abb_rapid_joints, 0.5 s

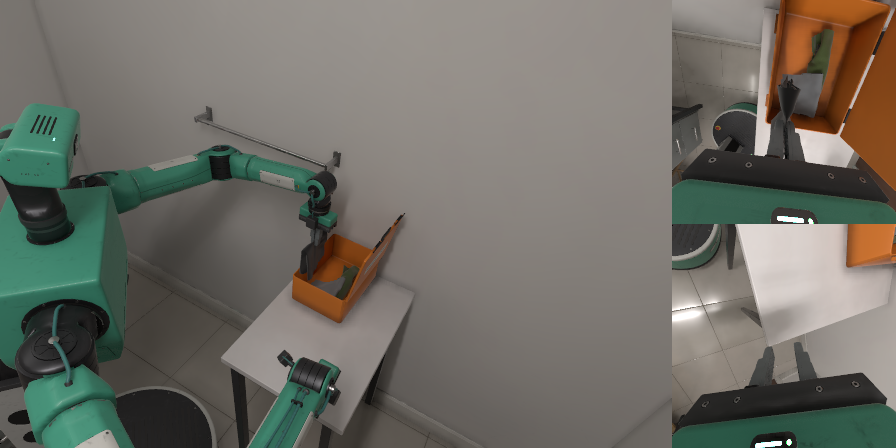R joints 82 71 -91 117 80 -58 -83, 559 -309 160, 33 28 -90, 68 59 43, 30. L joints 87 28 -79 80 -94 99 -89, 679 145 243, -1 0 -100, 63 -78 -1, 4. Torso joints 655. Base. Camera 319 -752 1063, 34 72 -61, 93 -35 10
T_ROB_R: MoveAbsJ [81.8,70.6,-90.7,117.1,80.2,-58.4,-82.9], vmax, fine, tool0;
T_ROB_R: g_MoveTo 29.6;
T_ROB_L: MoveAbsJ [86.9,27.8,-79.2,80.0,-94.3,99.1,-89.4], vmax, fine, tool0;
T_ROB_L: g_MoveTo 3.5;
Set_torso [654.8];
Set_base [0.0,0.0,0.0];

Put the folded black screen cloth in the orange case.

T_ROB_R: g_MoveTo 30.2;
T_ROB_L: MoveAbsJ [83.9,28.3,-80.6,79.1,-96.6,95.7,-91.0], vmax, fine, tool0;
T_ROB_L: g_MoveTo 4.2;
